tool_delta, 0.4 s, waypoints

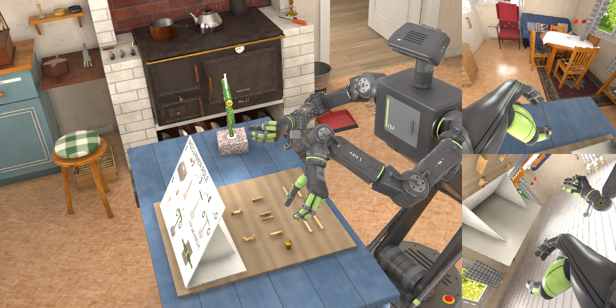R -14 977 1605, -96 -25 -12, 15 -11 -98, 47, tips 15 16 124, 24 78 125, 7 78 125, -10 40 66, -22 39 59. L 86 948 1130, -64 73 -24, -37 -1 93, 46, tips 15 -16 125, 24 -78 126, 6 -78 125, -10 -40 66, -21 -39 59. Base. Camera 1199, -5 55 83, 100 9 0

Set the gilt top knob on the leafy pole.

R560653507486549497501t500500500i500500500m500500500r500500500l500500500 L500499500500500500501t500500500r500500500l500500500 B500500500
